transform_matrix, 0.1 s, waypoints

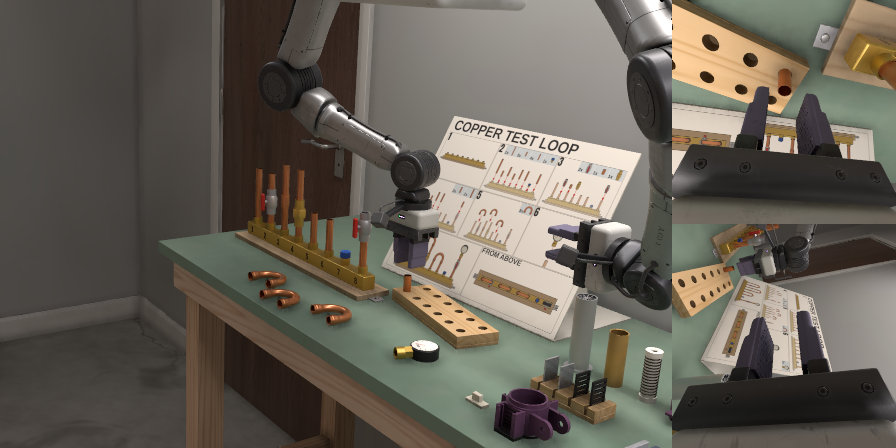R 104 -245 234, 0 100 -1, 0 1 100, 27. L 147 149 90, 1 0 -100, -4 100 0, 30. Base. Camera -902 -1077 586, 56 79 -26, 82 -57 5
right matrix: -1.000 0.003 -0.001 0.104 -0.001 0.006 1.000 -0.245 0.003 1.000 -0.006 0.234; gripper: 0.027
left matrix: -0.999 -0.037 0.005 0.147 -0.037 0.999 -0.001 0.149 -0.005 -0.001 -1.000 0.090; gripper: 0.030
base: 0.000 0.000 0.000

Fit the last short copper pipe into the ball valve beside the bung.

right matrix: -1.000 0.000 -0.003 0.105 -0.003 0.010 1.000 -0.245 0.000 1.000 -0.010 0.234
left matrix: -0.999 -0.038 0.004 0.147 -0.038 0.999 -0.003 0.149 -0.004 -0.003 -1.000 0.084
base: 0.000 0.000 -0.001
